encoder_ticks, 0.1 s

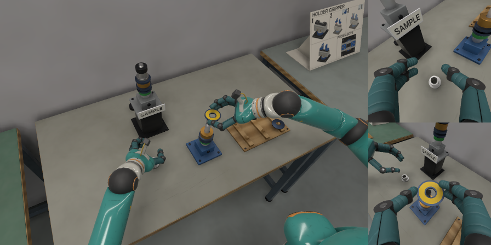R joints 68 41 -37 108 -129 69 -71, 568 -10 231, 63 52 -58, 71 -69 14, 45, tips 0 -32 145, 12 25 145, -12 35 147. L joints 47 61 -31 99 -105 45 -110, 603 209 128, 63 -53 -57, -74 -64 -21, 46, tips 0 32 145, 12 -31 146, -12 -31 147. Torso joints 484. Base. Camera 168 324 824, 54 -30 -78, -46 -89 3
2819,2513,1626,3280,583,2832,1237,45,0,-32,145,12,25,145,-12,35,147,2580,2740,1691,3171,859,2561,797,46,0,32,145,12,-31,146,-12,-31,147,484,0,0,2048

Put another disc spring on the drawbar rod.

2821,2504,1620,3279,573,2832,1243,30,0,-24,143,12,26,146,-12,25,145,2580,2740,1691,3171,859,2560,797,46,0,32,145,12,-31,146,-12,-31,147,484,0,0,2048
